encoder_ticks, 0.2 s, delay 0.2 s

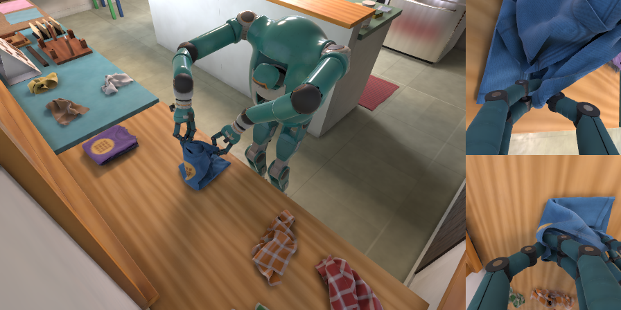R joints 82 32 -57 74 -110 84 50, 588 -40 967, 26 15 -95, -96 -7 -27, 0, tips 0 -5 142, 12 8 145, -12 7 144. L joints 99 39 -116 113 -159 42 67, 466 -1 851, 53 -39 -75, 15 -83 54, 0, tips 0 2 140, 12 -9 145, -12 -6 144. Torso joints 487. Base. Camera 1003 665 1761, -47 -48 -74, -71 70 0
2981,2413,1402,2895,795,3000,2618,0,0,-5,142,12,8,145,-12,7,144,3174,2489,728,3338,244,2522,2812,0,0,2,140,12,-9,145,-12,-6,144,487,0,0,2048

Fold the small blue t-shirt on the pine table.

2982,2414,1403,2897,794,3001,2619,0,0,16,129,12,-10,136,-12,-11,135,3150,2487,758,3253,299,2469,2730,0,0,-15,130,12,10,135,-12,10,135,487,0,0,2048
